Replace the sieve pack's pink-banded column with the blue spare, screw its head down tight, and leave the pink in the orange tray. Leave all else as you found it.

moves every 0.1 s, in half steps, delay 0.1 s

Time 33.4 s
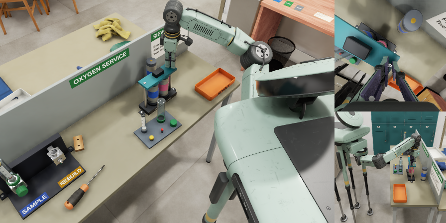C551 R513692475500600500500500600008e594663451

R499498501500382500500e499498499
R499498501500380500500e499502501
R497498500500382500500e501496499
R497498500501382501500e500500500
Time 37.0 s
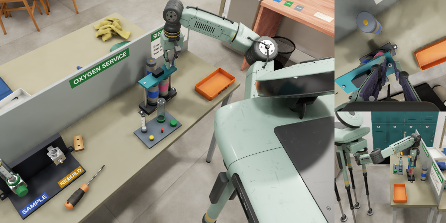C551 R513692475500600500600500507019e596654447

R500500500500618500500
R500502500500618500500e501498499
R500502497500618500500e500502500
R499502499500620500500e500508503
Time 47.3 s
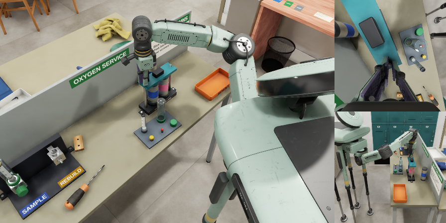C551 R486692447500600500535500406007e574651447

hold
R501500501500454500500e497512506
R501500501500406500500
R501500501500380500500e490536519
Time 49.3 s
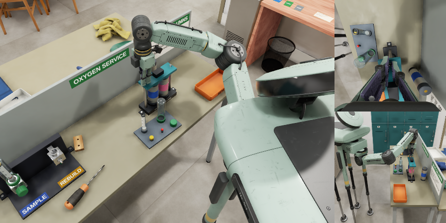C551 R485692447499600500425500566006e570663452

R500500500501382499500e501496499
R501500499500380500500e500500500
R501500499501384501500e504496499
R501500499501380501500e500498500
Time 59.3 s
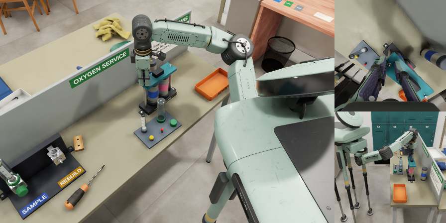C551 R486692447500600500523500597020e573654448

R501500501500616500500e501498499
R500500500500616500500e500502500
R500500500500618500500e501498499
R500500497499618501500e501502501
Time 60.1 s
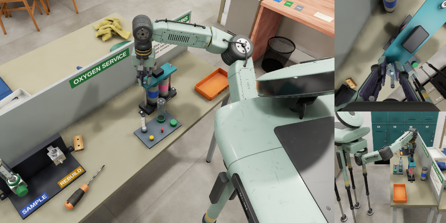C551 R486692447500600500595500469020e573654448

R500502500500618500500
R499504499499614501500
R500502500500590500500
R499502499500558500500
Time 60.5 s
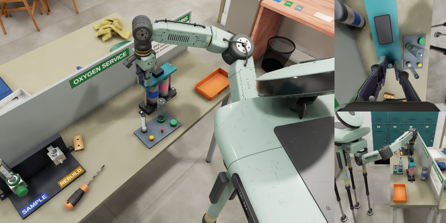C551 R486692447500600500548500412020e574651447

R499502499500530500500
hold
R500502500500502500500
R500502500500500500487
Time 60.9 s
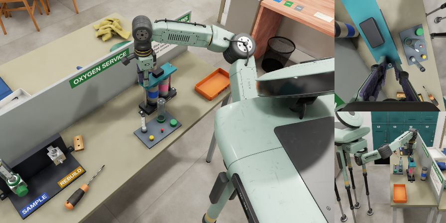C551 R486692447500600500535500406019e574650446

hold
hold
hold
hold
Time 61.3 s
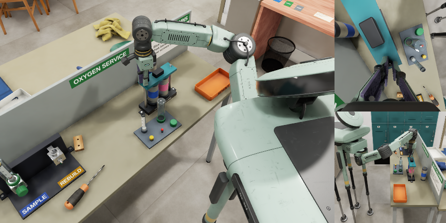C551 R486692447500600500535500406009e574650446

hold
hold
hold
R501500501500454500500
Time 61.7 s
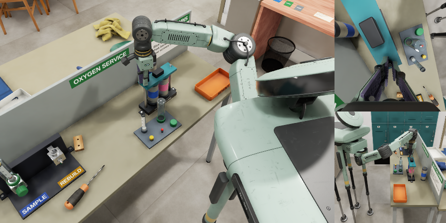C551 R486692447500600500535500406008e574650446

R501498501500408500500e493528516
R501498501500382500500
R501498501500382500500e490532516
R500498503500380500500
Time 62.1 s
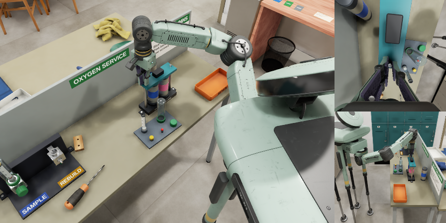C551 R486692447500600500588500453008e572657450

R500498503500384500500
R500498503500380500500e489532511
R500498503500382500500e497510503
R500498503500380500500e500500500
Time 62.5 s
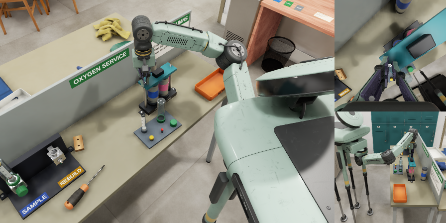C551 R486692447500600500594500533008e570663452

R500498503500382500500e500502500
R500498503500382500500e501496499
R499498501500384500500e497502500
R499498501501382501500e503492497
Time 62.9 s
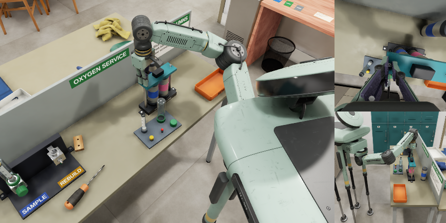C551 R486692447500600500539500592008e570663452

R499498501501380501500e500500500
R499498501501382501500e496504501
R499498501500384500500e499498499
R500498500500380500500e497500500
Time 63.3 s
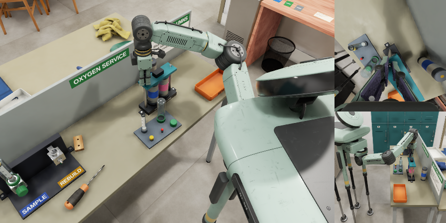C551 R485692447500600499458500591008e570663452

R500498500503380500500e503492497
R500498500501380501500e499496499
R500498500500382500500e500494497
R500498500500382500500e499498499
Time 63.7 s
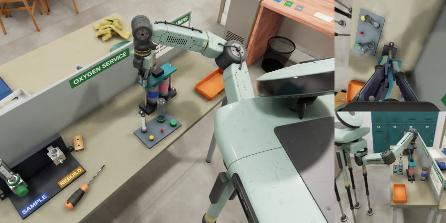C551 R485692447500600499405500530008e570663452

R500498500501382501500e500500500
R500498500501382501500e501494499
R500498500501380501500e499500501
R500498500501384501500e501494499
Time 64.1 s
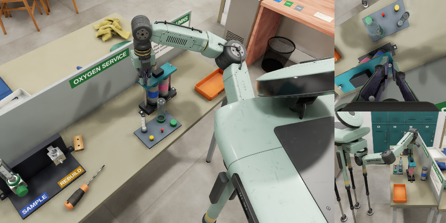C551 R485692447500600500414500449008e570663452

R501498501500386500500e501498499
R501498501500410500500
R501498501501442501511
R500498500501470501500
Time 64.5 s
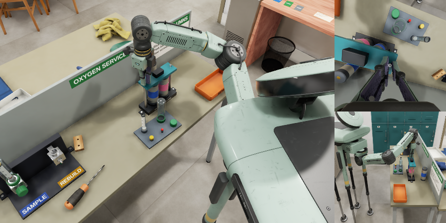C551 R485692447500600500461500408010e569664452

R500498500
hold
R500500500500508500500
R500500500500546500500e506482494
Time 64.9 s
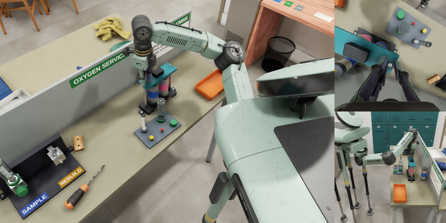C551 R485692447500600500464500407019e569664452

R500500500500588500500
R500500500500612500500e510466487
R499500501500616500500
R499498501500618500500e511460483
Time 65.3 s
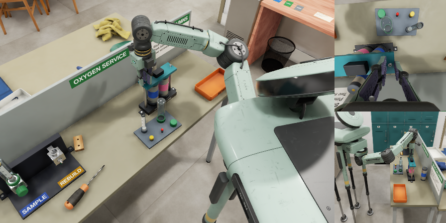C551 R485692447500600500412500453019e571658450

R500498500500618500500
R500500500500618500500e507484493
R501500501499616501500
R500500503499618501500e500504503
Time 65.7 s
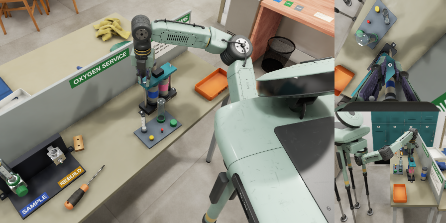C551 R485692447500600500406500533019e573654448

R501500501500618500500
R500502500500618500500e497500500
R501500501500618500500
R501500501500616500500e499508504
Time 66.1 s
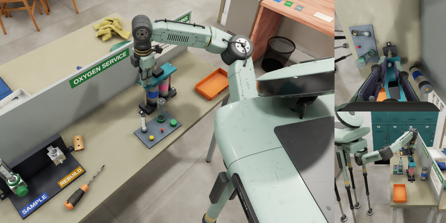C551 R485692447500600500461500592019e573653448

R501498501500618500500
R501500499499620499500e499502501
R501500499500620500500e503496497
R501500499500618500500e500508503
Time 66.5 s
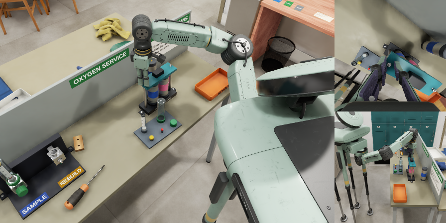C551 R486692447500600500542500591019e573653448

R500500500500618500500
R500500500499618501500e500504503
R501500499500616500500
R501500499500620500500e500506503
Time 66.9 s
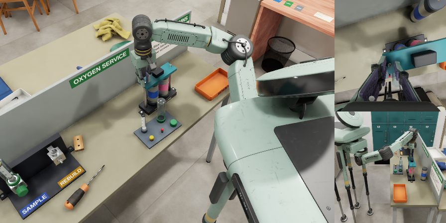C551 R486692447500600500595500531019e573654448

R499500499500618500500
R499502499499620501500e499508504
R500502500500620500500
R500502500500620500500
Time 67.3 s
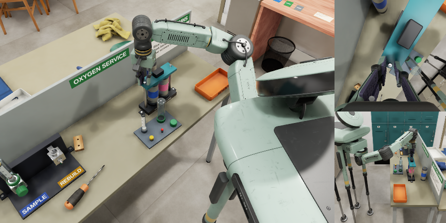C551 R486692447500600500587500450019e573654448

R499502499500614500500e501492496
R499500499500590500500
R500502500500562500500
R500500500500530500500
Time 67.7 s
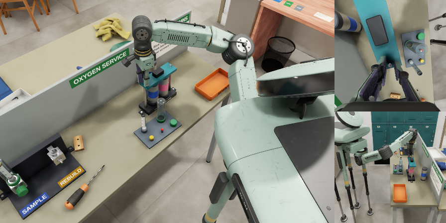C551 R486692447500600500540500408019e574651447

hold
hold
R500500500500500500488
hold
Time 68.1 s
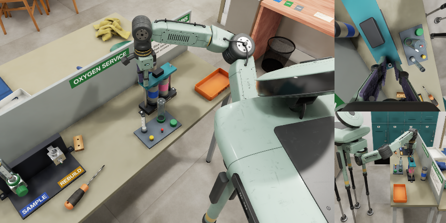C551 R486692447500600500535500406018e574651447

hold
hold
hold
hold
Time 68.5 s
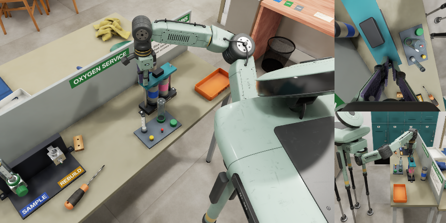C551 R486692447500600500535500406008e574651447

R500500500500500500497
hold
hold
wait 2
R501500501500454500500
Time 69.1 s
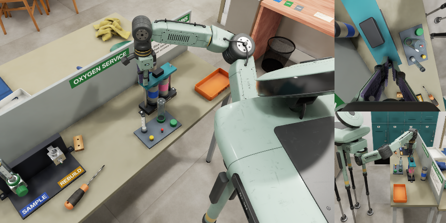C551 R486692447500600500535500406008e574651447

R501500501500408500500
R501500501500384500500
R501500501500382500500e489538517
R500500503500384500500
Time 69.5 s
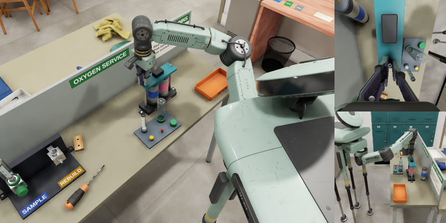C551 R486692447500600500583500445008e572659450

R500500503500384500500e489530511
R500500503500382500500e496512504
R500500503500382500500e500500500
R500500503500382500500e500502500
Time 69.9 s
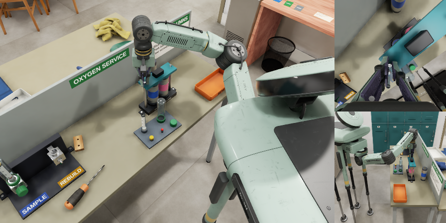C551 R486692447500600500597500524008e571662452

R500500503500384500500e501496499
R500500503500384500500
R499500501500382500500e497500500
R499500501500382500500e500496497
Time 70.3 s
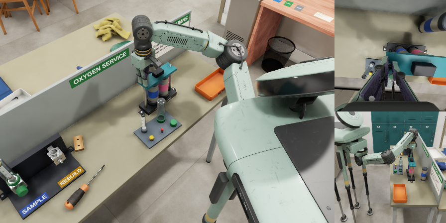C551 R486692447500600499548501588008e570663452

R499500501501382501500e501498499
R499500501501384501500e501496499
R499500501501382501500e499502501
R499500501503382500500e501494499
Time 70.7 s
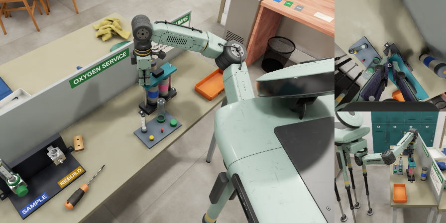C551 R485692447500600499468501595008e570663452

R500500500501380501500e500500500
R500498500501382501500e501494499
R500498500500382500500e501498499
R500500500501382499500e496506501
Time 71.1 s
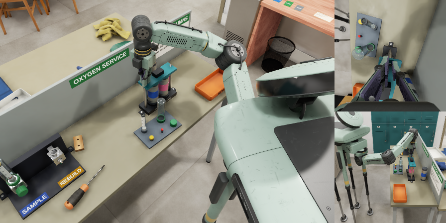C551 R485692447500600500408500539008e570662452

R500500500500382500500e501498499
R500500500501382501500e500500500
R500498500501382501500e503498500
R500498500500380500500e500498500
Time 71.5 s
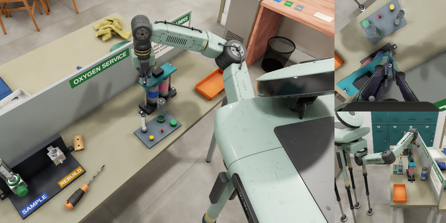C551 R485692447500600500409500459008e570663452

R500498500500386500500
R501498501500410500500e496514504
R501498501500442500511
R500498500501470501500
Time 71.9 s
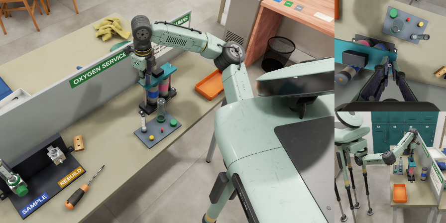C551 R485692447500600500458500409008e569665453

hold
R500500500
R500502500500508500500
R500502500499548499500e504486496
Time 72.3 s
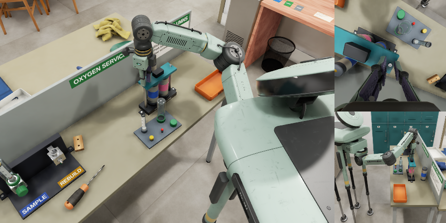C551 R485692447499600500465500406019e569665453

R500500500499590499500
R499498501500612500500e511468489
R499500501500618500500
R499498501500618500500e513464484
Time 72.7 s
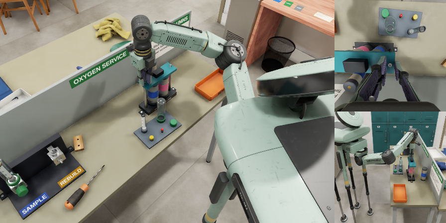C551 R485692447500600500418500443019e571660451

R500500500500620500500
R501500501500618500500e514462483
R500500500500620500500e507482493
R501498501500620500500
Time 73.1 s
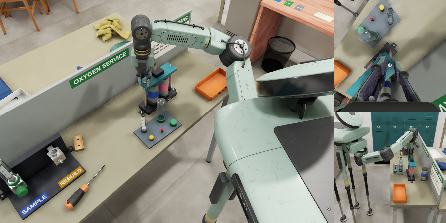C551 R485692447500600500403500523019e573654448

R500500500500616500500e500506503
R501500501500618500500
R500500500500618500500e500506503
R501500501500618500500
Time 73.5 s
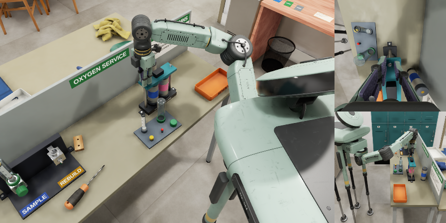C551 R485692448500600500451500587019e573654448

R500500500500618500500e500506503
R501500501500616500500
R501500499500618500500e500506503
R501500499500618500500
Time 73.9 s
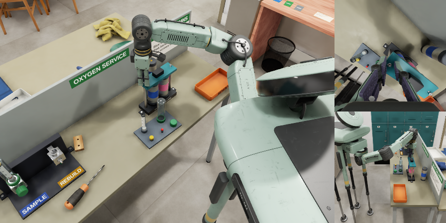C551 R485692448500600500532500595019e573654448

R501500499499618501500e500504503
R500500500500616500500
R500500500500618500500e500506503
R500500500500618500500
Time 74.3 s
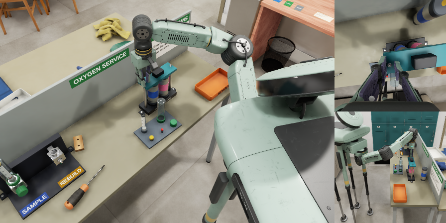C551 R486692447500600500591500540019e573653448

R501500499499620501500e500506503
R501500499500618500500
R499502499500618500500e497506503
R499502499500616500500
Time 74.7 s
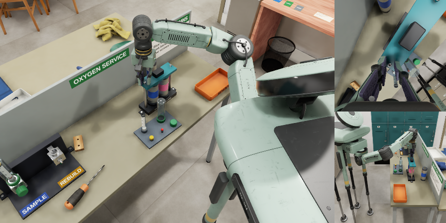C551 R486692447500600500591500459019e573653448

R499504499499612501500
R500500500500588500500
R500500500500560500500
R500500500500532500500
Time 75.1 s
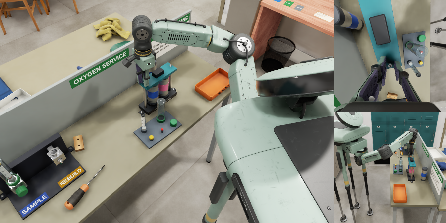C551 R486692447500600500543500410019e574650446

hold
hold
R499500501500500500488
hold
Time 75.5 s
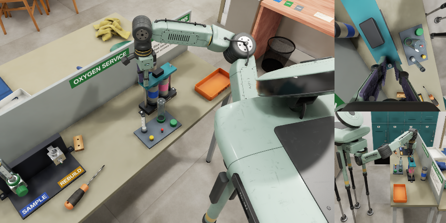C551 R486692447500600500535500406019e574650446

R500500500
hold
hold
hold
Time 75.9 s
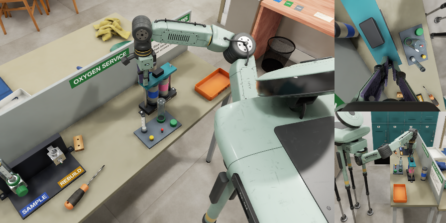C551 R486692447500600500535500406009e574650446

hold
hold
R500500500500456500500
R501498501500412500500e495526514
R501498501500390500500
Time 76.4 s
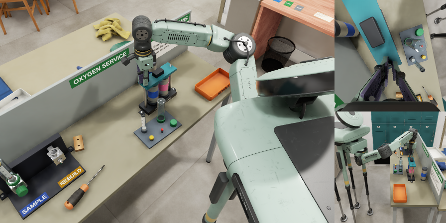C551 R486692447500600500552500415008e573653448

R501498501500392500500
R501498501500390500500e490532513
R501498501500392500500
R500498503500390500500
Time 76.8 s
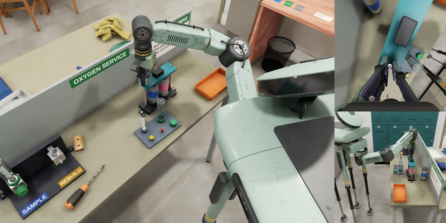C551 R486692447500600500597500475008e572660451

R500498503500388500500e489528511
R500498503500392500500e500500500
R500498503500388500500e501496499
R500498503500390500500e500502500
